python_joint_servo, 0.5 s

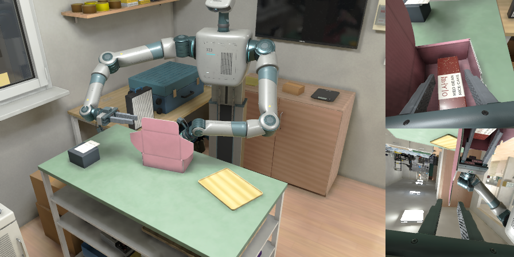R joints 81 58 -115 70 13 80 56, 605 -310 266, 1 100 0, -100 1 0, 35. L joints 50 15 -76 94 -111 48 -24, 525 -185 60, -1 -74 -67, -100 0 1, 69. Torso joints 809. Base. Camera 1900 463 1000, -83 -30 -47, -33 94 -2
right.servo_j([1.407, 1.020, -2.013, 1.230, 0.232, 1.404, 0.979])
right.gripper.move(0.035)
left.servo_j([0.867, 0.267, -1.330, 1.637, -1.935, 0.842, -0.416])
left.gripper.move(0.069)
torso.move(0.809)
base.move(0.000, 0.000, 0.000)

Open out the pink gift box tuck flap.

right.servo_j([1.425, 0.988, -2.019, 1.364, 0.253, 1.244, 0.962])
right.gripper.move(0.007)
left.servo_j([0.954, 0.427, -1.275, 1.884, -1.873, 0.936, -0.302])
